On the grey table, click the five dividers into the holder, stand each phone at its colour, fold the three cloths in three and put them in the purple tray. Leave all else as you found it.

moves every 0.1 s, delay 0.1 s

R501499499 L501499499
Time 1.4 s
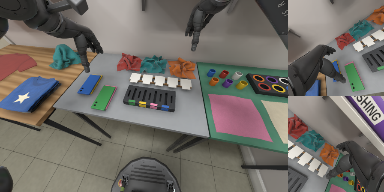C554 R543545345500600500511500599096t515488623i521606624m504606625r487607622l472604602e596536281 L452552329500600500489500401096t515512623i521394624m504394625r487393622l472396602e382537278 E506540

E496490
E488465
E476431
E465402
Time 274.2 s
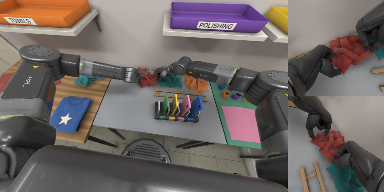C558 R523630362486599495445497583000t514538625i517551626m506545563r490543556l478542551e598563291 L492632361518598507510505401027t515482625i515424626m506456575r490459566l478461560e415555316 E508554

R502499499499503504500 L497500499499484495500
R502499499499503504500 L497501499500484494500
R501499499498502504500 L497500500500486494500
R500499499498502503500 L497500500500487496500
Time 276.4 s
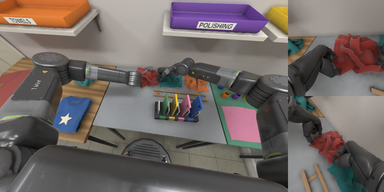C558 R524630362476597492451495587000t514538625i517551626m506545563r490543556l478542551e600565289 L491636362528595514546500411024t515481625i515426626m506456575r490459566l478461560e417562316 E508554

Lt500493499i500506499m500500498r500500499l501500499
Lt500490498i501509498m500500497r500500497l501500497
Lm500500497
Lm500500497r500500497l501500497
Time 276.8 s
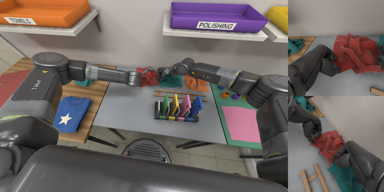C558 R524630362476597492451495587000t514538625i517551626m506545563r490543556l478542551e600565289 L491636362528595514546500411014t516474624i516434625m506456573r490459564l479461558e417562316 E508554

Lt500496499i500504499m500500497r500500497l501499497
Lm500500497
Lt500497500i500503500m500500497r500500497l500500498
Li500502500m500500497l500500498
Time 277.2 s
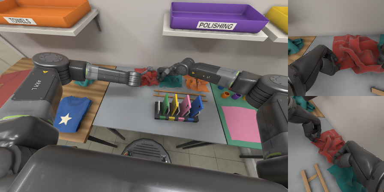C558 R524630362476597492451495587000t514538625i517551626m506545563r490543556l478542551e600565289 L491637361528595514546500411003t516466622i516441623m507456569r490459560l479460554e417562316 E508554

Lt500498500i500502500m500500497r500499497l500500498
Lt499497500i500503500m500500497l500499498
Li500502500m500500497
L500500500t500496499i501503499m500499498r499499499l500499499
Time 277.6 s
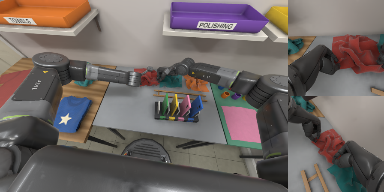C558 R524630362476597492451494587000t514538625i517551626m506545563r490543556l478542551e600565289 L491637361528595514546500411000t516464623i516443624m507456565r490459557l479460552e417562316 E508554

Lt500495499i500504499r499499499l500499499
Li500504499m500499499
L500500499r500499499
Lt500496499i501504499l500499500
hold
Lt500495499i501505499
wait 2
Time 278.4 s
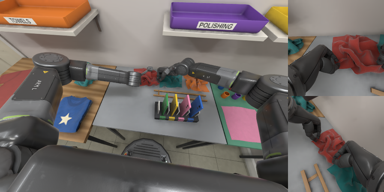C558 R524630362476597492451494587000t514538625i517551626m506545563r490543556l478542551e600565289 L491636362528595514546500411000t516462623i517446624m507455563r490457556l478458551e417562316 E508554

Lt500494498i500505498
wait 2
L500499499t500492498i501507498
L500498499t501490497i502509497
L500496499
L500494499t501489496i502510496
L500492499
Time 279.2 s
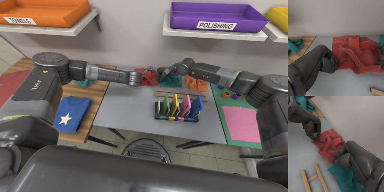C558 R524630362476597492451495587000t514538625i517551626m506545563r490543556l478542551e600565289 L491636361528595514546500411000t516461623i517446624m507455563r490457556l478458551e417561316 E508554

L500491499
L500491499
L500492499
L500492499
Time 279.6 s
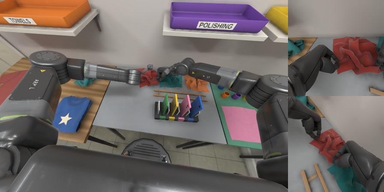C558 R524630362476597492451494587000t514538625i517551626m506545563r490543556l478542551e600565289 L491633361528595514546500411000t516461623i517446624m507455563r490457556l478458551e417560316 E508554

L500493499
L499494500
L499495500
hold
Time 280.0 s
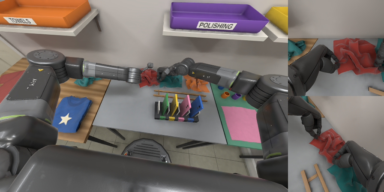C558 R524630362476597492451494587000t514538625i517551626m506545563r490543556l478542551e600565289 L491630362528595514546500411000t516461623i517446624m507455563r490457556l478458551e416559316 E508554

hold
hold
R500496498500502500500 L499498499500503500500
R500493498501503500500 L498496499500506501500
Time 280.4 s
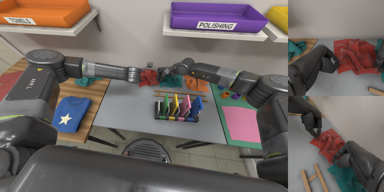C558 R524630361475597493452495588000t514538625i517551626m506545563r490543556l478542551e601565289 L491630362528595514545500410000t516461623i517446624m507455563r490457556l478458551e415559316 E508554

R500491498502503500500 L497493500500509501500
R500491497502503500500 L496492500500511501500e488490496
R500492497501504500500t502519493 L496491500500513500500e486489495
R500492498501504500500 L496490501500514500500e485490494
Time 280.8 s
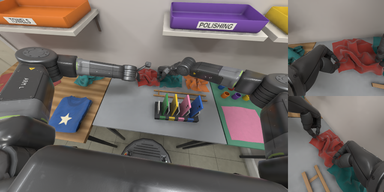C558 R524627361475597496456493589000t514538625i517551626m506545563r490543556l478542551e602563289 L489627362528595510532500405000t516461623i517446624m507455563r490457556l478458551e412556315 E508554

R501492498501503499500 L495490501500515501500e485490493
R501491498502503499500 L495489501500515501500
R500492497502503500500 L495489501500515500500
R500492497501503500500 L495490500500515501500
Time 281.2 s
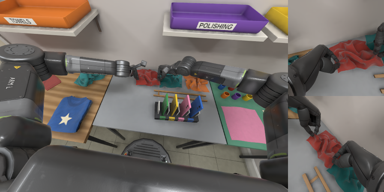C558 R524624361476597499461491591000t514538625i517551625m506545563r490543556l478542551e603562288 L487624362529596504511500401000t516461623i517446624m507455563r490457556l478458551e406552312 E508554

R500492497501503500500 L496491500500514501500
R500491498502504500500 L496492501500512500500
R501492498502504500500 L497493500500510500500
R501492497501503500500 L498494500500507500500
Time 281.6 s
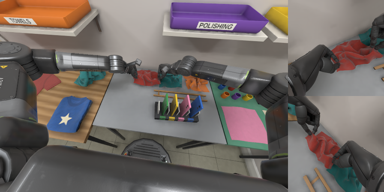C558 R524621360476597502466489593000t514538625i517551625m506545563r490543556l478542551e605561287 L485620363528596498491500400000t516461623i517446624m507455563r490457556l478458551e401549309 E508554

L499496500500504500500
hold
hold
hold
hold
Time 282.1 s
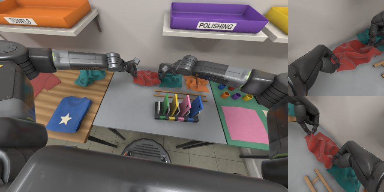C558 R525620360476597503467489594000t514538625i517551625m506545563r490543556l478542551e605561287 L485619363528596496486500401000t516461623i517446624m507455563r490457556l478458551e400548308 E508554

hold
B498502500
B492507500
B482515500
B472523500
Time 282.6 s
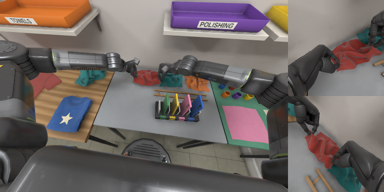C558 R524620359475597503467489594000t514538625i517551625m506545563r490543556l478542551e604561285 L485620362527596496486500401000t516461623i517446624m507455563r490457556l478458551e398547307 E508554

R496496496501500499500 B464530501
L497498497 B457535501
R498499499 B453539501
B452540500
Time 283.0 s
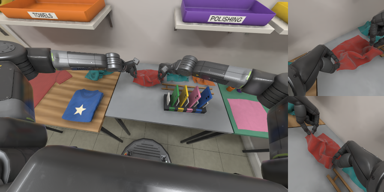C558 R524619359476597504467488594000t514538625i517551625m506545563r490543556l478542551e608561288 L485619362528596496486500401000t516461623i517446624m507455563r490457556l478458551e402547310 E508554

B452540500
B455537501
B459534501
B466528500
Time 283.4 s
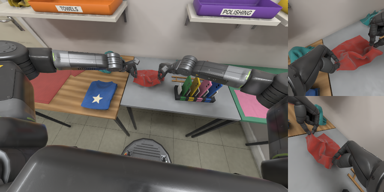C558 R525619360476597504467489594000t514538625i517551625m506545563r490543556l478542551e608561289 L485619363528596496486500401000t516461623i517446624m507455563r490457556l478458551e403548311 E508554

B474521500
B484513501
B493505500
hold
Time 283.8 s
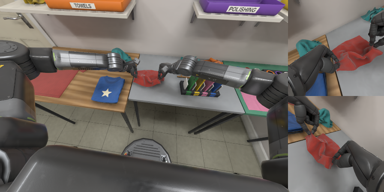C558 R525619360476597504467488594000t514538625i517551625m506545563r490543556l478542551e607561288 L486619364528596497486501401000t516461623i517446624m507455563r490457556l478458551e402548310 E508554

L502500501499500501500
hold
hold
hold
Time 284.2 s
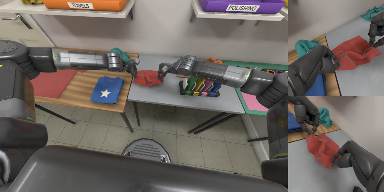C558 R524620360476597503467489594000t514538625i517551625m506545563r490543556l478542551e605561286 L485620363527596496486499401000t516461623i517446624m507455563r490457556l478458551e400547308 E508554

hold
hold
hold
hold
